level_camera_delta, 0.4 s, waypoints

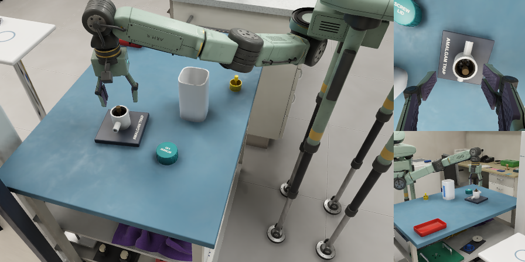R -221 612 708, 1 100 1, -100 1 -5, 74. Base. Camera 748, 0 73 69, 100 0 0

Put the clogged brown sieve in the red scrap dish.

R488500508500500500500 B500500500
